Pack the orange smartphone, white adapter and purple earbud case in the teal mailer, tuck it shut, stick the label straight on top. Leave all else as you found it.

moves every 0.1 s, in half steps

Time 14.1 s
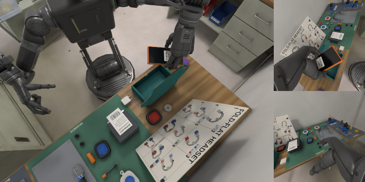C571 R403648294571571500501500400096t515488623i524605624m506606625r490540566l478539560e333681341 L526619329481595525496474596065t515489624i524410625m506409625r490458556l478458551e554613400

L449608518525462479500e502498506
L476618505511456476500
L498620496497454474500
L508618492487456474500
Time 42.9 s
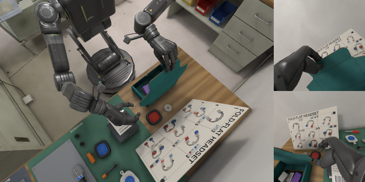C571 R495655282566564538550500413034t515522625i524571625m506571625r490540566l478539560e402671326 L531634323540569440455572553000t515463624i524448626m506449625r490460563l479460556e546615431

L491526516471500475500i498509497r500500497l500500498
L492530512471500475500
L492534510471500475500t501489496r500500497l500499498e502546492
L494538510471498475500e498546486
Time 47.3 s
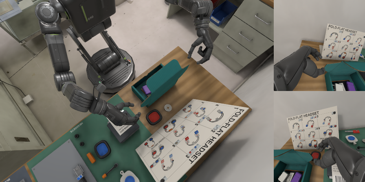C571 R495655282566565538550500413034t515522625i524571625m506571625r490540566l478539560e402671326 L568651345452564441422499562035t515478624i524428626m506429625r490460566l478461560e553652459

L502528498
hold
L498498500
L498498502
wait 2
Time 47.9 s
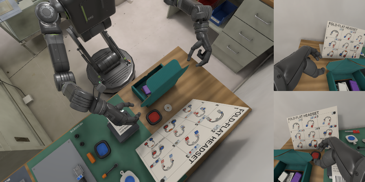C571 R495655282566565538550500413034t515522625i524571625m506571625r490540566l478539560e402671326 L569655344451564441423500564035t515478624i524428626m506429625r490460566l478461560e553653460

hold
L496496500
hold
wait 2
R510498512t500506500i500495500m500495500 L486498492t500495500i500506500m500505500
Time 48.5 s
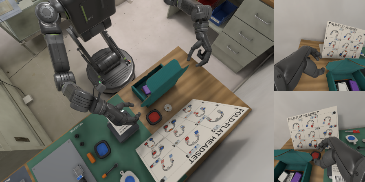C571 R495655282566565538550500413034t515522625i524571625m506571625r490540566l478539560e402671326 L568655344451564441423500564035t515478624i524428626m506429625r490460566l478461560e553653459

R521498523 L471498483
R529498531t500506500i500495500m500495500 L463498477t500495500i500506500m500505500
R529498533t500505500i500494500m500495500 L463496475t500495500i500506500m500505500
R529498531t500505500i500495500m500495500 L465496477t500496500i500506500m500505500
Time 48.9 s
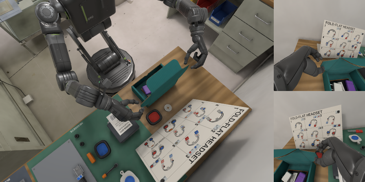C571 R501655288566565538550500413021t515529625i524565626m506565625r490540566l478539560e405672327 L562655340451564441423500564023t515472624i524435626m506435625r490460566l478461560e552654456

R525498527t500505500i500494500m500495500 L469496481t500496500i500506500m500505500
R515496516t500505500i500494500m500495500 L480498491t500496500i500506500m500505500
Rt500505500i500494500m500495500 Lt500495500i500506500m500505500
Rt500505500i500494500m500495500 Lt500495500i500506500m500505500
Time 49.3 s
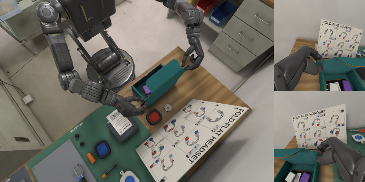C571 R504655291566565538550500413009t515535625i524558626m506559625r490540566l478539560e407673328 L558655337451564441423500564011t515467625i524443626m506441626r490460566l478461560e552654454

R496498502500502498500t500505500i500494500m500495500 L498498502498498500500t500495500i500507500m500506500
R492498508502514496500t500505500i500494500m500495500 L492500506496486502500t500495500m500506500
R488500514504528494500t500506500m500497500 L486500512494472502500t500495500m500501500
R489500520504538494500t500505498i499497498m500498498 L482498515494462502500t500498500i499503499m500502499
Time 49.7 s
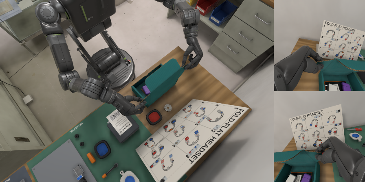C571 R503655292571562532541500409001t515538625i524552626m506556626r490540566l478539560e406676330 L558655338457563435417500556001t515463625i524448626m506445626r490460566l478461560e551656456

R491502522502540494500t501510496i498496498m500495497r500500497l501500497 L480500515494460504500t500495498i499505498m500504497r500500499l501500499
R493502522502540492500t502513494i498495497m500492495 L478500511494460504500t501491496i498507497m500508496r500500497l501500497
R493500522502540492500r500500497 L476500509492460504500t502487495i498507498m499509496
R493500524502538492500t502513496i499494498m499491496r500500497l501501497 L474498507492462502500r500500497
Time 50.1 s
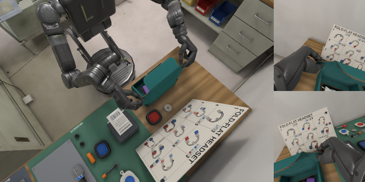C571 R502655295580558511513500401000t514540624i523552625m507557625r490540563l479539557e406683336 L555656340476558423405500530000t514461624i524450625m507445626r490460564l479461557e550661457

R497500528500538492500t503512496r500500497 L472498507492462502500m499509496r500500497l501500497e485522472
R501500530500538490500m499490496 L468500505490462502500t504489496e481524463
R503500534500538488500r500500497l500500498 L462500501488460500500r500500497e476528455
R509502540500538486500e527514527 L456502496486462500500i498508497r500500497l500500498
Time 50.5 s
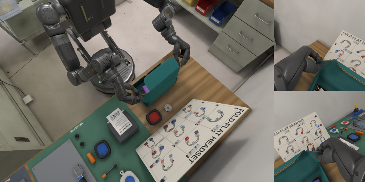C571 R501656299584552488486500401000t515541624i524553626m507556625r490540560l479540554e411689343 L551656342498553415400500502000t514460624i524449626m506446625r490460561l479461555e546666451

R516504545497536484500i498492497r500501497l500500498e518504511 L452502490484466501500
R518508549495528482500e510504508 L446506488482472499500
R516514551493520480500i497490496m499495498l500501498e502510514 L444514492480478497500t502488496m500503498r500499498l500499498
R502522548493510484500i498491496m499497498r499501499e483520519 L450522506482490497500
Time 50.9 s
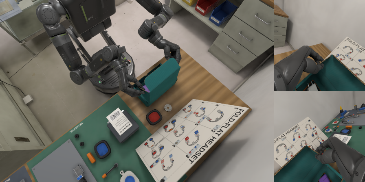C571 R504657307585541467464500407000t517539625i524555627m507553624r490541558l479540552e413690345 L543657341519541411402500480001t517462624i526446627m506448624r490460558l479460553e539673441

R487532542496498488500e463528519 L457532518488502498500
R481540535498490492500 L467538523492510498500
R479544527500488496500t500512496m500494498r500501499l500501499 L473544523496512498500t500488496i495515495m499506498r499499499l500499499
R481548521500488500500 L479548521500512500500
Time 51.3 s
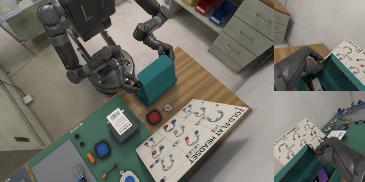C571 R499663313588533467465500406002t516540624i526558627m506556625r490542557l478541551e404696349 L538663346519533407402500480003t516462624i527444627m506445625r490459557l479459551e537679448

R485544517500490502500 L485546517502512502500
R492530510502492502500 L488532508i494515495r500498500l500499500
hold
Rt502514495i496487496m499493497r500501500
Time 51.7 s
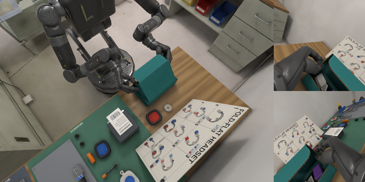C571 R497668315590533470468500405003t516538625i526557627m507556626r490542556l478542551e398698352 L536668348515532407401500484003t516463624i526445627m506446626r490458556l478458551e537682454

hold
hold
L496502496t501493498i498507498m500502499
L496500496t500499500i500499500m500501500
L494500498504504500500t500501500m500499500
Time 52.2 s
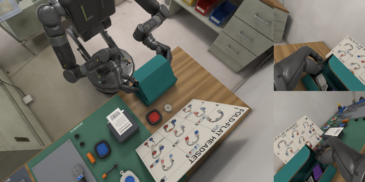C571 R497668315589533470468500405003t516538625i526556627m506555626r490543556l478542550e398698352 L536668348515533407401500484005t516465625i525444627m506446626r490457556l478458551e537681453

R500504502 Lt500501500i500498500m500498500
L494500498t500502500i500494501m500497500
L492498502t500502500m500496500e506494500
L483498517t500508499i499489499m500491500r500501502l501502502e504496506
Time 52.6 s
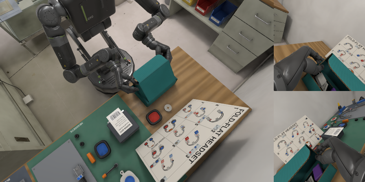C571 R497668315589533470468500405002t516538625i526556627m506554625r490543556l478542550e398699352 L535668349514533407401500485011t516467625i525440628m506443626r490457556l478458551e537681454

L473496531t499513500i500483496m500487500r500504504l500501503e500502514
Ri496487495m500496498 L474488549t499510500i498484495r500502506l501502506e503502524
L482476559t499504500i499493498r500501504l500501504e509496532
L496468556i499501501r500500502e515488533
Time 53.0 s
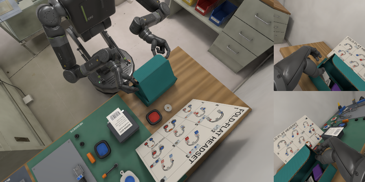C571 R497668315589533470468500405002t516538625i526556627m506554625r490543556l478542550e398699352 L531665359514534407401500486034t515477625i523426624m506431626r490460562l478460556e538681458

L506462546502502498500i500505502r500500502l500500502e519480529
L507444530506508494500t500499500i500504501r500500502e527464517
L500424514512518488500i500502500r500500502e534448503
L490412492521530477500r500500502l500500501e540432489
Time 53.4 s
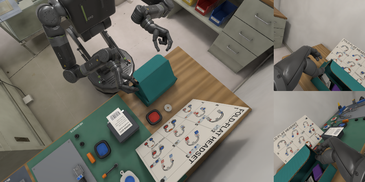C571 R497669315589533470468500405002t516538625i526556627m506555625r490543556l478542550e398698352 L531653364508539408400507494031t515476625i523430626m506430626r490460564l478460558e543674462

L481420473531542473500r500500502e541422477
L478446441539548475500e533424457
L481474417545548478500l501500501e520432437
L481492409549548482500e507434426
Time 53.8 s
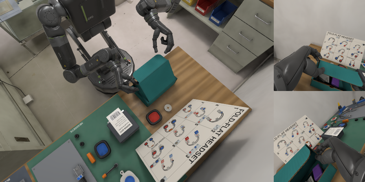C571 R497669315589533470468500405002t516538625i526556627m506554625r490543556l478542550e398699351 L527645351488564424407520531031t515476625i523430626m506430626r490460566l479460559e550659453

L483496415554546486500l501501501
L488494430556542490500
L492490448554540492500
L493490460552538494500
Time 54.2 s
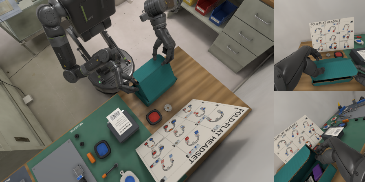C571 R497669315589533470468500405002t516538625i526556627m506554625r490543556l478542550e398699351 L524645339475588460422507563031t515476625i523430626m506430626r490460566l479461560e549645438

L491494468550536494500
L487510476540528495500
L487524482528518497500
L492520490514510498500
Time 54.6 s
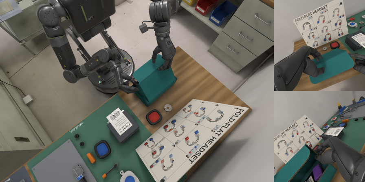C571 R497669315589533470468500405002t516538625i526556627m506554625r490543556l478542550e398699352 L522648335473596488435491575031t515476625i523430626m506430626r490460566l479461560e545636426

Ri495486495m500497499
hold
hold
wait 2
L500500502
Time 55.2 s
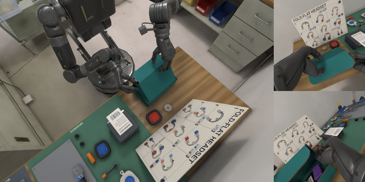C571 R497669315589533470468500405002t517538625i523556627m507555625r490543556l478542550e398699351 L522648335473596489435491576031t515476625i523430626m506430626r490460566l479461560e544636425

hold
hold
hold
R500500502t500507498i499493498m500498499 L494506504496498498500
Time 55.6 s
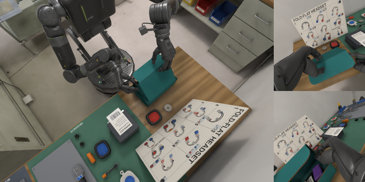C571 R497669315589533470468500405002t517538625i523556627m507555625r490543556l478542550e398699351 L522648335474596488435491576031t515476625i523430626m506430626r490460566l479461560e544636426

Rt500501500i500499500m500499500 L490514506492496494500
R500498502t500499500i500501500m500501500 L488514506488498490500
Rt500499500i499501500m500502500 L492506506488500486500
Rt500498500i499502500m500503500 L496504504492500490500
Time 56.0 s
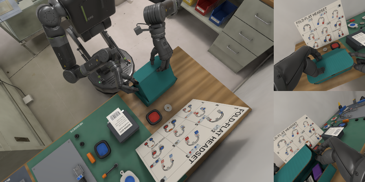C571 R497669315589534471469500405006t517536625i523558627m507556626r490543556l478542550e398698351 L521651336481596481434502575031t515476624i523430626m506430626r490460566l479461560e546639428

R500498502t500498500i499503500m500503500
R488496514t499492499i500507498m500508500r500498503l500499503e490498498 L498500502
R475496527t499488499i500515497m500512499r500497504e480504503 Lt500501500m501500499
R459496531t499488500i501514499m500512500r500498506l501498506e470508507
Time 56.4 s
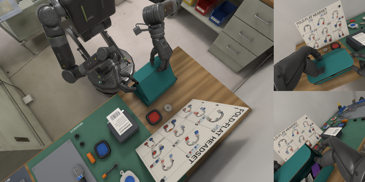C571 R494669319590534472470500405025t516527624i523568625m507566625r490541559l478541553e396699351 L521651336481596480434503575031t515476624i523430626m506430625r490460566l479461560e546640429

R447494526t499493500i501508500r500500504l500499503e458508507 L498500502498500498500
R430488508i501501500r500500503l501498504e440500498 L496502502488500490500
R420484493r500500502l501499503e426492491 L496506504477500483500
R427486486r500500502e430488490 L494510506473500477500
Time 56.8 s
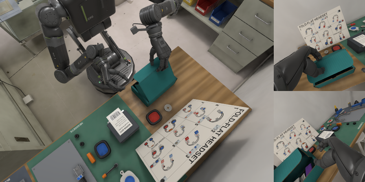C571 R479666320590534471470500405034t515522625i524572625m507571626r490540563l479539558e384699351 L521652336489595470435516574032t515476624i523430626m507430625r490460566l479461560e547642431

R448488490r500500502l500500502e446488494 L494512508471500475500
R472492495r500500502 L496516506471500475500
R490496500 L496522504473500477500
L498530502479500483500e503528520
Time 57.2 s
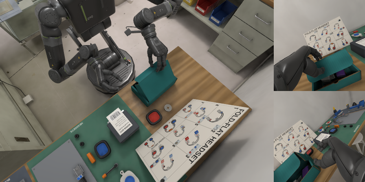C571 R474665319590534472470500405034t515522625i524572625m507571626r490540566l478539559e377697351 L520655336505588453439540569031t515476624i523430626m507430625r490460566l479461560e548648436

L500538502486500488500t499501500
L496544506486500486500
L490546510481500483500m499500501
L486544514477498479500
